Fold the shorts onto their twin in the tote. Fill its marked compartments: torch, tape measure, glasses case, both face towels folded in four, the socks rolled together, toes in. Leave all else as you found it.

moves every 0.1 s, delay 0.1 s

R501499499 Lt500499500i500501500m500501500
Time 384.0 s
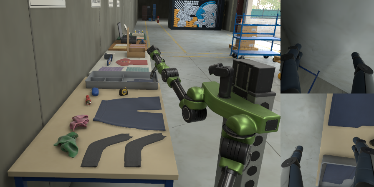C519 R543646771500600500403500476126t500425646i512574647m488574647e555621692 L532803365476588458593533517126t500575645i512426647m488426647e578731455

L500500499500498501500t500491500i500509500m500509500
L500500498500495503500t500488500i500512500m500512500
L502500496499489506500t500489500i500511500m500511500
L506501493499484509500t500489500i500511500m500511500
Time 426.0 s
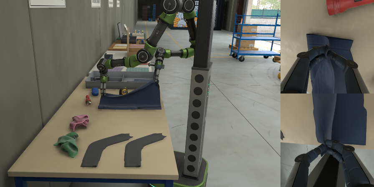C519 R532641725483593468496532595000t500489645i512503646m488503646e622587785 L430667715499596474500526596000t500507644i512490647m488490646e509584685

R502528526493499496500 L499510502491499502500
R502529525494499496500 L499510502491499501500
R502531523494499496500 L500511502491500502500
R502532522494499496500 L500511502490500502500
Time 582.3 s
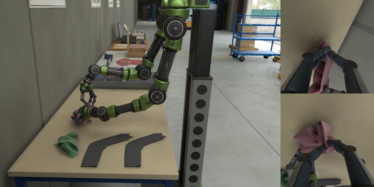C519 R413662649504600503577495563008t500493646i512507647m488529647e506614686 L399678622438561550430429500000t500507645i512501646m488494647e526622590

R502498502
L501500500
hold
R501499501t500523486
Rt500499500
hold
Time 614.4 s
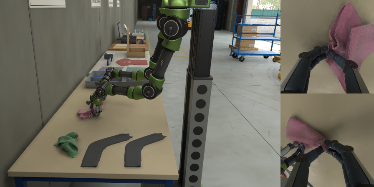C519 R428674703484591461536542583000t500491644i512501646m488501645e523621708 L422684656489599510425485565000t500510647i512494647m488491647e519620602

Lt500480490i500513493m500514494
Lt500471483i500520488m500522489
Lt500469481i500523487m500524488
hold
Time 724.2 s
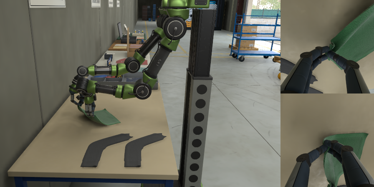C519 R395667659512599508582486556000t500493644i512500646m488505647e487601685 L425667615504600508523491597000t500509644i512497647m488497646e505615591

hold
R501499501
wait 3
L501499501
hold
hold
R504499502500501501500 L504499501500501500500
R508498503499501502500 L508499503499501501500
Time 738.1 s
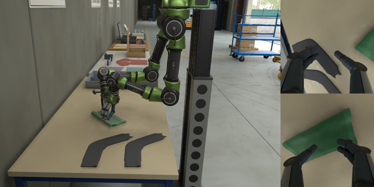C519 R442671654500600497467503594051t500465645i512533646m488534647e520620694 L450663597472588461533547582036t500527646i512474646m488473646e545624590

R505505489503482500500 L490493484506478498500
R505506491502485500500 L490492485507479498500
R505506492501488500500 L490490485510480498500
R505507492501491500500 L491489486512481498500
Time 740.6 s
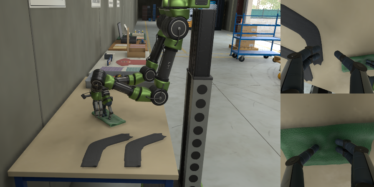C519 R445683646499600501436499577041t500470645i512528646m488528647e515618689 L439651582501600497460503592036t500527646i512474646m488473646e526622585

Ri500495500m500495500
Rt500504500i500495500m500495500
Rt500504500i500495500m500495500
Rt500504500i500495500m500495500
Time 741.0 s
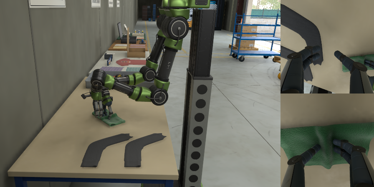C519 R445683646499600501436499577031t500475645i512523646m488523647e515618689 L439651582501600497460503592036t500527646i512474646m488473646e526622585

Rt500504500i500495500m500495500
Rt500504500i500495500m500495500
Rt500504500i500495500m500495500
Rt500504500i500495500m500495500
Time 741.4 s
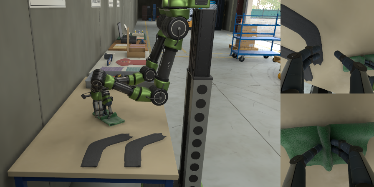C519 R445683646499600501436499577021t500479645i512517646m488517646e515618689 L439651582501600497460503592036t500527646i512474646m488473646e526622585

Rt500504500i500495500m500495500
Rt500504500i500495500m500495500
Rt500505500i500495500m500495500
R501500500t500505500i500495500m500495500
Rt500506500i500494500m500494500
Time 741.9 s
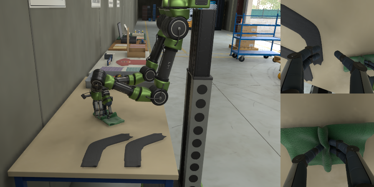C519 R445683646499600501436499577012t500483646i512512647m488512647e515618689 L439651582501600497460503592036t500527646i512474646m488473646e526622585

Rt500501499i500494499m500494499
Ri500493499m500493499
Ri500493499m500493499
Rm500493499
Rt500502499i500493499m500493499
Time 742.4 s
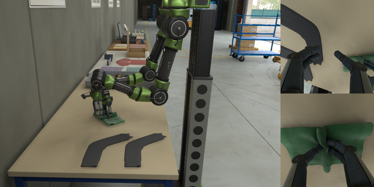C519 R445683646499600501436499577010t500481646i512507647m488507648e515618689 L439651582501600497460503592036t500527646i512474646m488473646e526622585

Rt500503499i500497499m500497499
Rt500514495i500490495m500490495
Rt500525488i500482490m500482490
Rt500532484i500477487m500477487
Rt500530484
Rt500529485i500479488
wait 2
R501499501
R501497501500501500500
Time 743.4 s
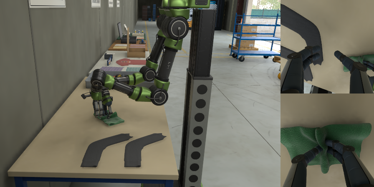C519 R445683646499600501436499577003t500483645i512503646m488503646e515618689 L439651582501600497460503592036t500527646i512474646m488473646e526622585

R501492501500502500500
R501488500
R500483500499503500500
R499479501499504500500
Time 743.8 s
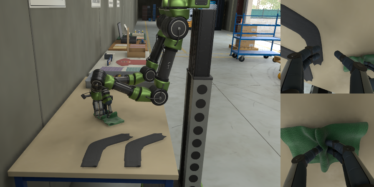C519 R445681646499600501437499578003t500483645i512503646m488503646e515618689 L439651582501600497460503592036t500527646i512474646m488473646e526622585

R499476501499505500500
R498475502500505500500
R498475501500505500500
R498475502500505500500
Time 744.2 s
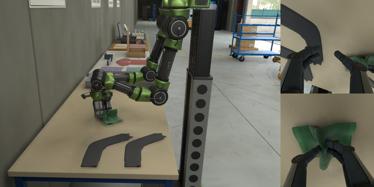C519 R444673646499600500442499581003t500483645i512503646m488503646e516618689 L439651582501600497460503592036t500527646i512474646m488473646e526622585

R497474502500508500500
R496472502500512500500
R493470503500516500500
R491469503500518500500
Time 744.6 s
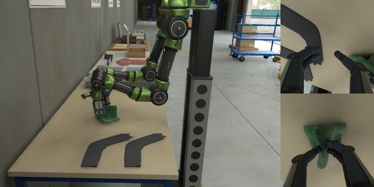C519 R443665647499600500450499586003t500483645i512503646m488503646e516618690 L439651582501600497460503592036t500527646i512474646m488473646e526622585

R489469504500518500500
R487469504500518500500
R486470505500518500500
R484471506500518500500m500479488
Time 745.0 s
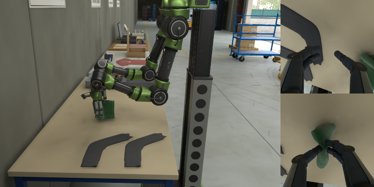C519 R439655648500600500468499595003t500483645i512503646m488503646e514618690 L439651582501600497460503592036t500527646i512474646m488473646e526622585

R483472506500517500500
R482474507500517500500
R482476507500516500500
R484479507500514501500
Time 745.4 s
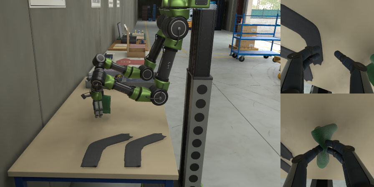C519 R433646650500600501487499599003t500484645i512503646m488503646e511616690 L439651582501600497460503592036t500527646i512474646m488473646e526622585

R487483505500511501500
R490487504500508501500
R494491503500506500500
R497495502
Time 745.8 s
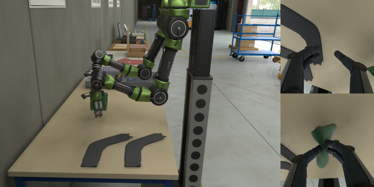C519 R428641652500600501499499600002t500484644i512503646m488503646e507615690 L439651582501600497460503592036t500527646i512474646m488473646e526622585

hold
hold
hold
hold
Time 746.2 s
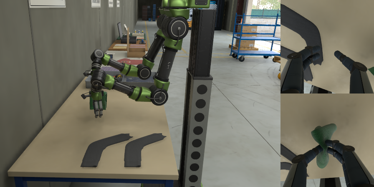C519 R428640652500600501502499600002t500484644i512503646m488503646e507615690 L439651582501600497460503592036t500527646i512474646m488473646e526622585

hold
R501500501
hold
hold
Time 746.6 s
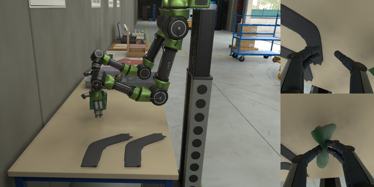C519 R428640652500600501501499600002t500484644i512503646m488503646e507615690 L439651582501600497460503592036t500527646i512474646m488473646e526622585

hold
hold
hold
hold
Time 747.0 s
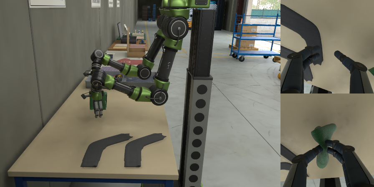C519 R428640652500600501501499600002t500484644i512503646m488503646e507615690 L439651582501600497460503592036t500527646i512474646m488473646e526622585

hold
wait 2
B500499500
B500494500
B500486500
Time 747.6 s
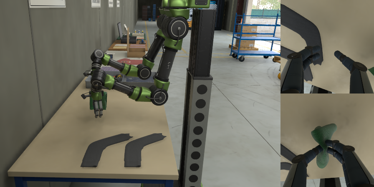C519 R428640652500600501501499600002t500484644i512503646m488503646e507615690 L439651582501600497460503592036t500527646i512474646m488473646e526622586

B500477500
R501499505499500500500 B500470501
B500462501
B500455501
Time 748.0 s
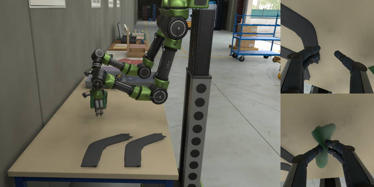C519 R428640660500600501501499600002t500484644i512503646m488503646e507615698 L439651590501600497460503592036t500527646i512474646m488473646e526622594

B500449501
B501444501
B501439501
B500434501
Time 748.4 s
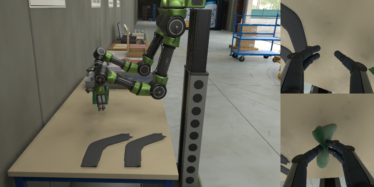C519 R428640680500600500501500600002t500484644i512503646m488503646e507615718 L440651610501600497460503592036t500527646i512474646m488473646e526622614

L500499502 B500430501
B500427501
B501425502
B500424502
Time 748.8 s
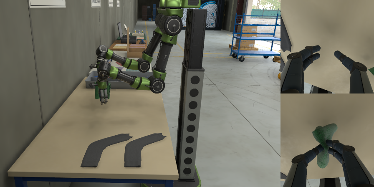C519 R428640708500600500501500600002t500484644i512503646m488503646e507615746 L440651638501600497460503591036t500527646i512474646m488473646e526622642

B501424502
B500425501
B501427501
B500429501
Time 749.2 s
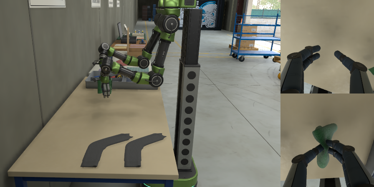C519 R428640739500600500500500600002t500484644i512503646m488503646e506615777 L440651669501600497459503591036t500527646i512474646m488473646e527622673

B500432501
B500436501
B501441501
B501446501
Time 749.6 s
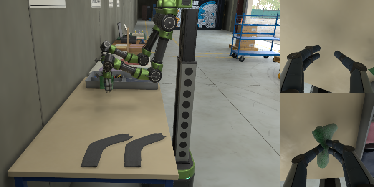C519 R428640767500600500500500600002t500484644i512503646m488503646e506615805 L440651697501600497459503591036t500527646i512474646m488473646e527622701

B500452501
B500459501
B500466501
B500474501
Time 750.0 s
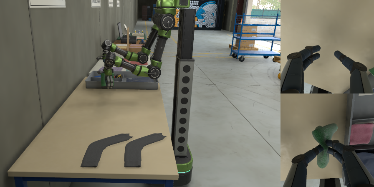C519 R427640787500600500499500600002t500484644i512503646m488503646e506615826 L440651717501600497459504591036t500527646i512474646m488473646e527622721

B500482500
B500490500
hold
hold
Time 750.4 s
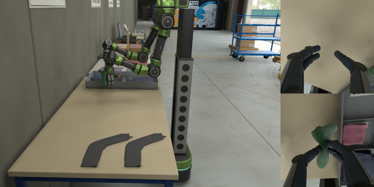C519 R428640796500600500499500600002t500484644i512503646m488503646e506615834 L440650726501600497459504591036t500527646i512474646m488473646e527622730

hold
hold
hold
hold
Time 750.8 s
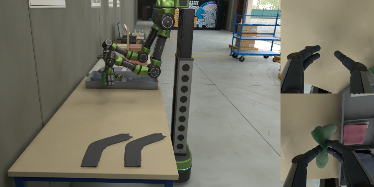C519 R428640794500600500499500600002t500484644i512503646m488503646e506615834 L440651724501600497459503591036t500527646i512474646m488473646e527622730

hold
R502501503
R503504505499501500500
R505508510498501500500
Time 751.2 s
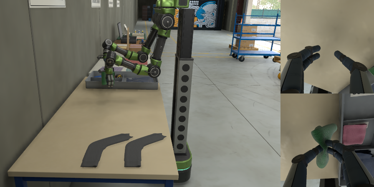C519 R428640795500600500499500600002t500484644i512503646m488503646e506615834 L440651725501600497459503591036t500527646i512474646m488473646e527622730

R507510515497501500500
R508513520496501500500
R508514524495501500500
R508514528494501500500
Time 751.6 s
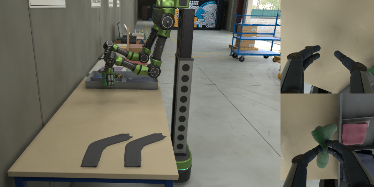C519 R429643799500600497500503600002t500484644i512503646m488503646e509616836 L440651725501600497459503591036t500527646i512474646m488473646e527622730

R508512530492501500500
R507510532491501500500
R506509533491501499500
R505508533491500499500
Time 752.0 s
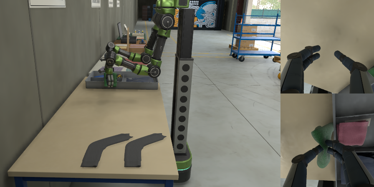C519 R432648808500599489501511599002t500484645i512503646m488503646e515619841 L440651725501600497459503591036t500527646i512474646m488473646e527622730

R504508533490500499500
R502509532490500500500
R501510530491500500500
R500511529492500500500
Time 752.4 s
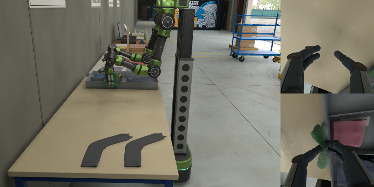C519 R434650818500598478501522598002t500484645i512503646m488503646e518620846 L440651725501600497459503591036t500527646i512474646m488473646e527622730

R500512528492500500500
R500513528491500500500
R500515527491500499500
R500515524492500499500
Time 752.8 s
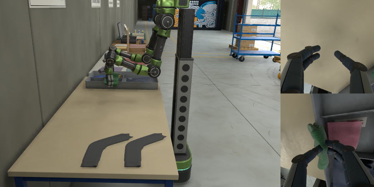C519 R434654827499595469501531595002t500483645i512503645m488503645e519620849 L440651725501600497459503591036t500527646i512474646m488473646e527622730

R500515522493500500500
R500515520493500500500
R500515519493500500500m500480489
R500515518493500500500
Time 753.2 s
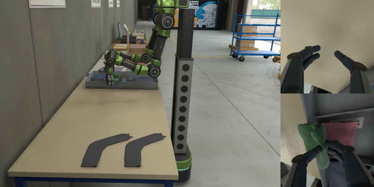C519 R434660835500592460501540592002t500483645i512502645m488503645e518620852 L440651725501600497459503591036t500527646i512474646m488473646e527622730

R501516517493500500500
R501517517493500500500
R501517516494500500500
R501515515495500500500
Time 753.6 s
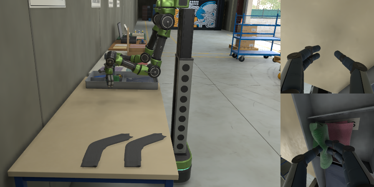C519 R434665840499588453501547588002t500483645i512502645m488503645e516619855 L440651725501600497459503591036t500527646i512474646m488473646e527622730

R501513512495500500500
R501513511496500500500
R501513511496500500500
R500513511497500500500
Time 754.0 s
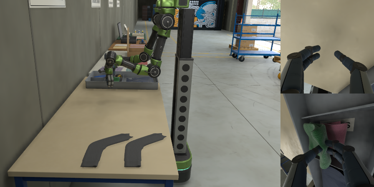C519 R434670845499585448501552585002t500483645i512502645m488503645e514618857 L440651725501600497459503591036t500527646i512474646m488473646e527622730

R500512510497500500500
R501511509497500500500
R501509507497500500500
R501507506
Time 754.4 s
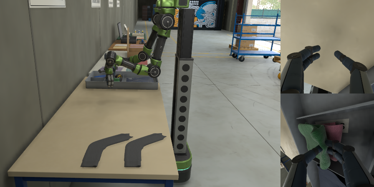C519 R434674848499583445501555583002t500483645i512502645m488502645e512617860 L440651725501600497459503591036t500527646i512474646m488473646e527622730

R501505504498501500500
R501503503
hold
R500500500500500500500
